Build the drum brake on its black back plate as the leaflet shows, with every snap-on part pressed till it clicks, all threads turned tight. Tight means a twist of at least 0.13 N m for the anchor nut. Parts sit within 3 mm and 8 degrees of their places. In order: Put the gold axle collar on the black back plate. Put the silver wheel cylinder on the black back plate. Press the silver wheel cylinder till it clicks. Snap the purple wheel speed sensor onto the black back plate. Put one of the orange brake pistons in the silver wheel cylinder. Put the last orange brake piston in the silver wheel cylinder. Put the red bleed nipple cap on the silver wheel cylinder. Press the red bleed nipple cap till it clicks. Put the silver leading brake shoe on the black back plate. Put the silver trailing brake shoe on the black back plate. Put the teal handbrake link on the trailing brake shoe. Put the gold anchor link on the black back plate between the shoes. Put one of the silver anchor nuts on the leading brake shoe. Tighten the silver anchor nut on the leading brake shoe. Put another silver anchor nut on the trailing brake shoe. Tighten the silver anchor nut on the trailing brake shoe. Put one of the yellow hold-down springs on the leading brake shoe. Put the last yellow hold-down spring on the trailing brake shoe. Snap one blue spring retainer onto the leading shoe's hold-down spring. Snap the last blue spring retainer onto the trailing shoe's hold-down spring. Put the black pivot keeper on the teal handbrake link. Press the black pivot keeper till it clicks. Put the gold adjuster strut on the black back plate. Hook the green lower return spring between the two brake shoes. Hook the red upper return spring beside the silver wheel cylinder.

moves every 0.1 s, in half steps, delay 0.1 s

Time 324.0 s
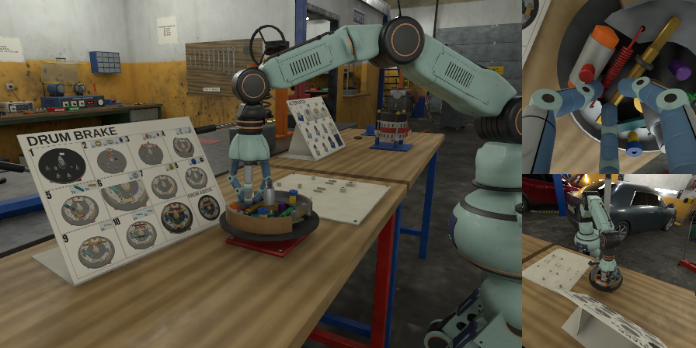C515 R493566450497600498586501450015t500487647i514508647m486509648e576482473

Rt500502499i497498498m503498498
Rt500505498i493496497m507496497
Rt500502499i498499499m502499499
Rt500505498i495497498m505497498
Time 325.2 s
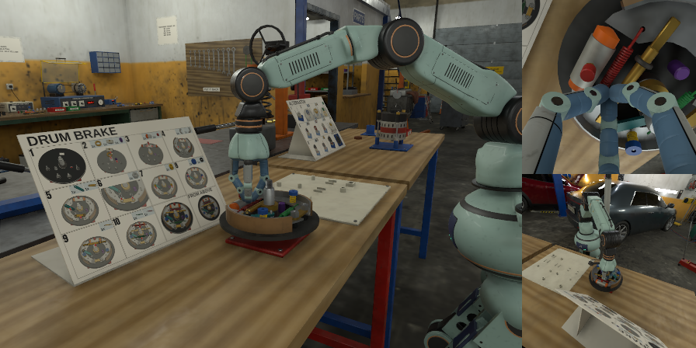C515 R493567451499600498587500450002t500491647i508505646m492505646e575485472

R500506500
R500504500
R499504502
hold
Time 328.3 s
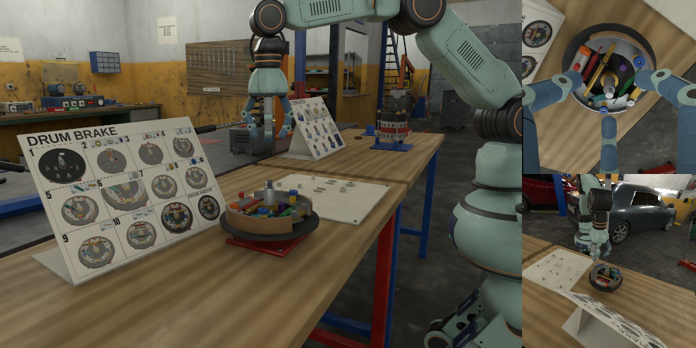C515 R505532464500600500587500450060t500462646i533519647m467519647e589464480

hold
hold
hold
hold
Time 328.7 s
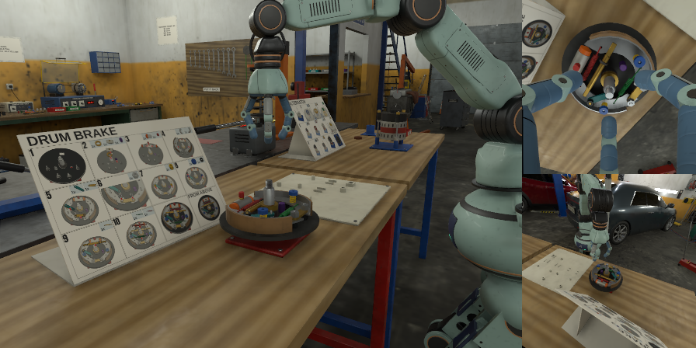C515 R505532463500600500587500450060t500462646i533519647m467519647e589464480

hold
hold
hold
hold
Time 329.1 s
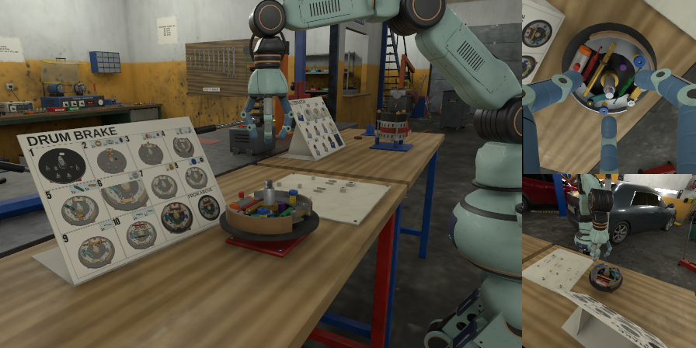C515 R505532463500600500587500450060t500462646i533519647m467519647e589464480

hold
hold
hold
hold
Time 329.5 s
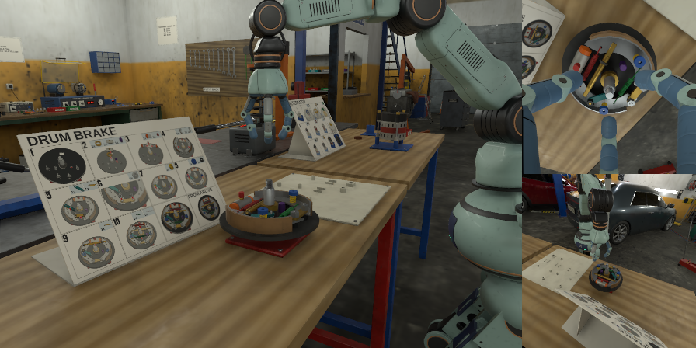C515 R505532463500600500587500450060t500462646i533519647m467519647e589464480

hold
hold
hold
hold
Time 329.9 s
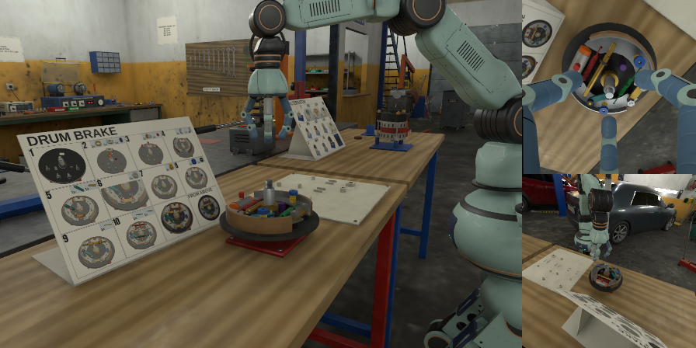C515 R505532463500600500587500450060t500462646i533519647m467519647e589464480

hold
hold
hold
hold
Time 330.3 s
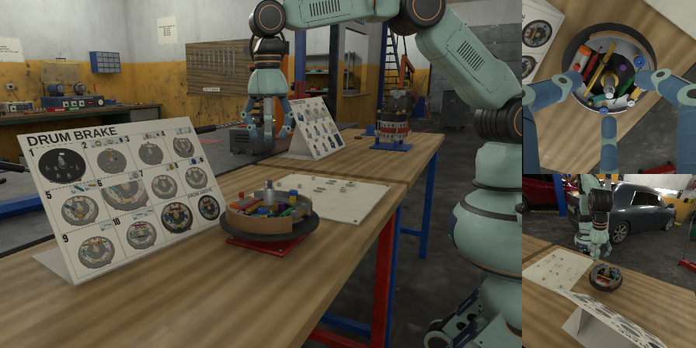C515 R505532463500600500587500450060t500462646i533519647m467519647e589464480

hold
hold
hold
hold
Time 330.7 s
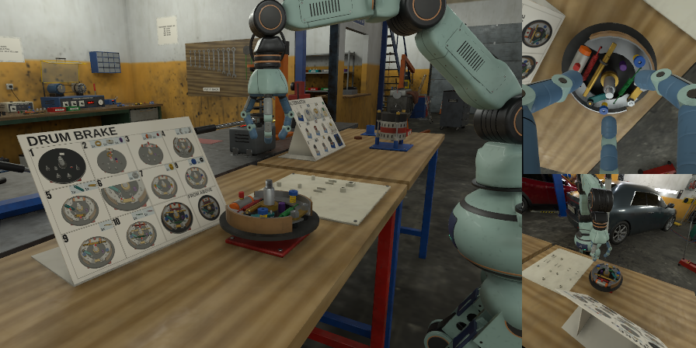C515 R505532463500600500587500450060t500462646i533519647m467519647e589464480

hold
hold
hold
hold
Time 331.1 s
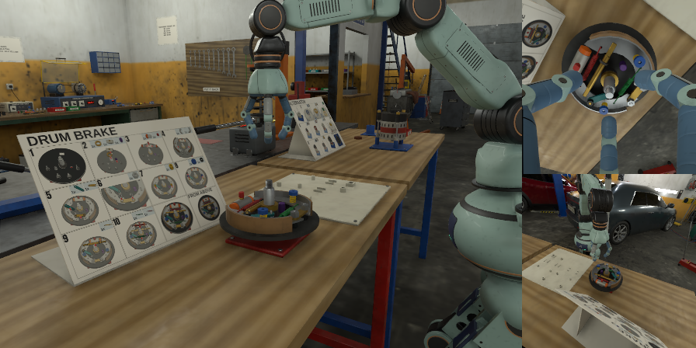C515 R505532463500600500587500450060t500462646i533519647m467519647e589464480

hold
hold
hold
hold
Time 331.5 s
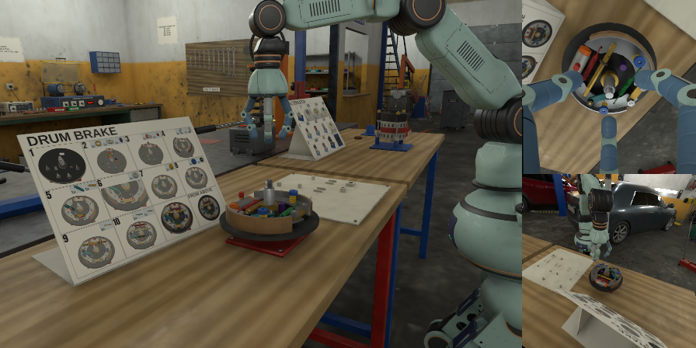C515 R505532463500600500587500450060t500462646i533519647m467519647e589464480

hold
hold
hold
hold
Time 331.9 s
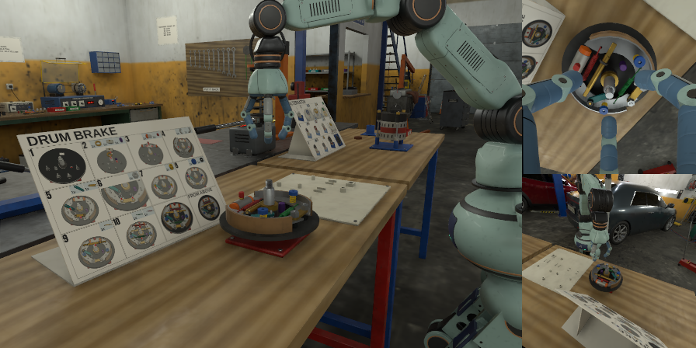C515 R505532463500600500587500450060t500462646i533519647m467519647e589464480

hold
hold
hold
hold
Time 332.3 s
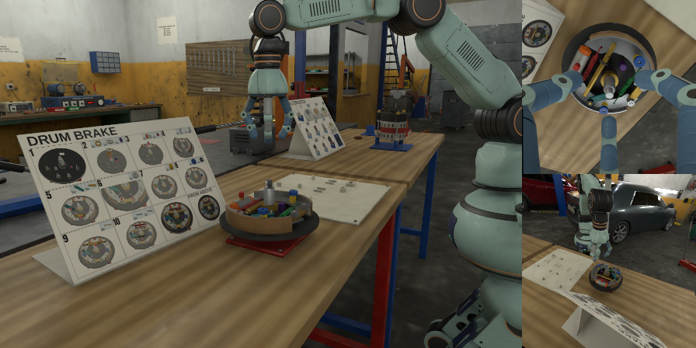C515 R505532463500600500587500450060t500462646i533519647m467519647e589464480

hold
hold
hold
hold
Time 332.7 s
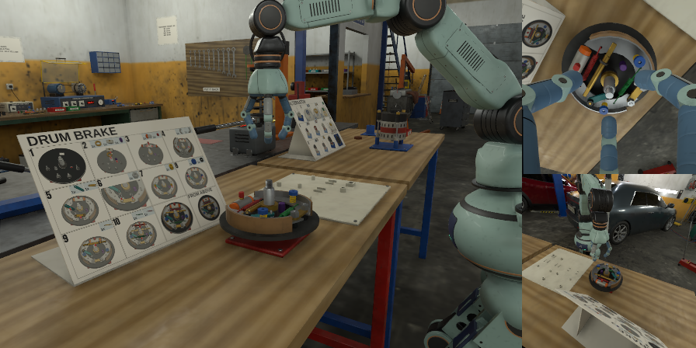C515 R505532463500600500587500450060t500462646i533519647m467519647e589464480

hold
hold
hold
hold
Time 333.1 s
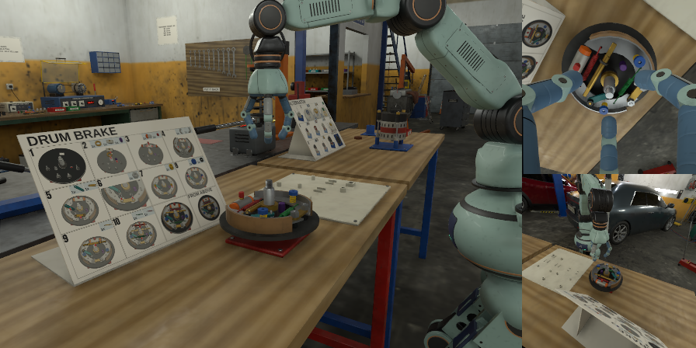C515 R505532463500600500587500450060t500462646i533519647m467519647e589464480

hold
hold
hold
hold
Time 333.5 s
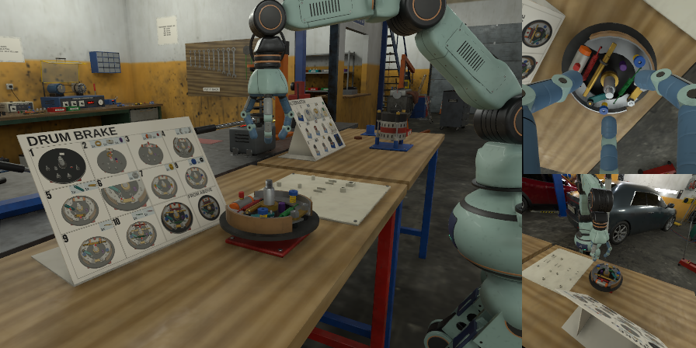C515 R505532463500600500587500450060t500462646i533519647m467519647e589464480

hold
hold
hold
hold
